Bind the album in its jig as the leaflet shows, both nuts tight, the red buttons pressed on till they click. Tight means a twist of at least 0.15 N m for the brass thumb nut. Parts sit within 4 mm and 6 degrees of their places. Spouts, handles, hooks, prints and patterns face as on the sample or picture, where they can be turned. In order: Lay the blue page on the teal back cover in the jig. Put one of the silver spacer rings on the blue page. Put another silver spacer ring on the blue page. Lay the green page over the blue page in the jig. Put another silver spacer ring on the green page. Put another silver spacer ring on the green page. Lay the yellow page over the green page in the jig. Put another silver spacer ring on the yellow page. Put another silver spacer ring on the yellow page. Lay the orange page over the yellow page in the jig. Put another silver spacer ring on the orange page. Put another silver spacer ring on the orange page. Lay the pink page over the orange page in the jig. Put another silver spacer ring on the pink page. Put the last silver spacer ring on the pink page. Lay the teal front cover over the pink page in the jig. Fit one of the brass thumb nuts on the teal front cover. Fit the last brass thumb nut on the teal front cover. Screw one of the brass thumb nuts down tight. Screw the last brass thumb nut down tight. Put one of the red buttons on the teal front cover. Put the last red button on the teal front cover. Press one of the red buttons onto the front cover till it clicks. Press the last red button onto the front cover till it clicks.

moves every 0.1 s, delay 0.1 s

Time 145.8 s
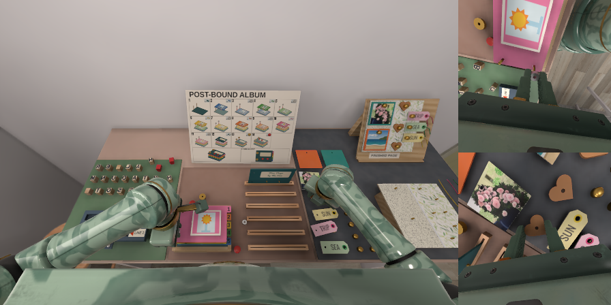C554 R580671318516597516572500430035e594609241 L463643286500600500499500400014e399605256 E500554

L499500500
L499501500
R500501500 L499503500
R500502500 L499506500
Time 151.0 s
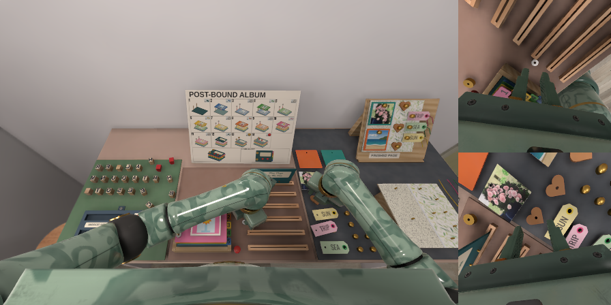C554 R578662316516597517572500430044e594609239 L513661299499600500547500412022e445608274 E500554

L500511500
hold
hold
hold
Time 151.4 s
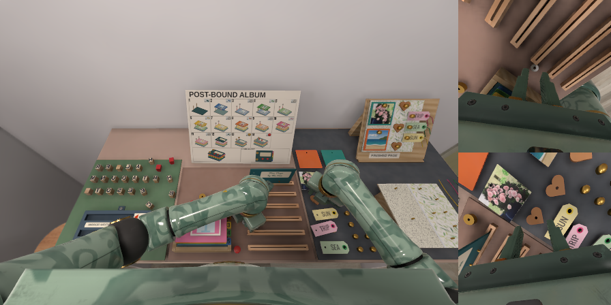C554 R579662316516597517572500430044e594609239 L513666299500600500549500413022e445609273 E500554

L500505500
L499511499
L499515499
L499517499
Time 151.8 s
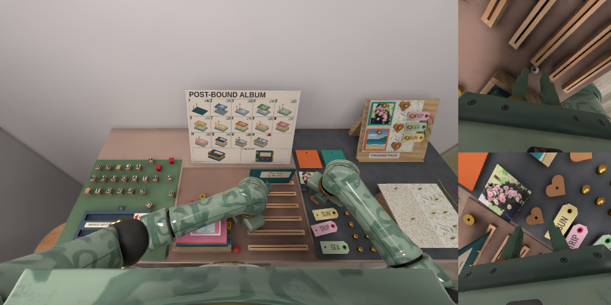C554 R579662316516597517572500430044e594609239 L513669299500600500549500413022e445609273 E500554

L499513500
L499507500
hold
hold
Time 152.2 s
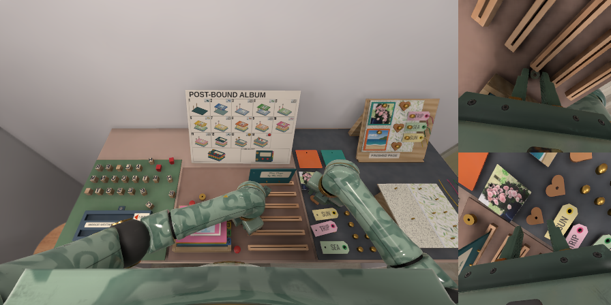C554 R579662316516597517572500430044e594609239 L513674299500600500549500413022e446609272 E500554

L500499500500500500478
hold
hold
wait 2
L500498500
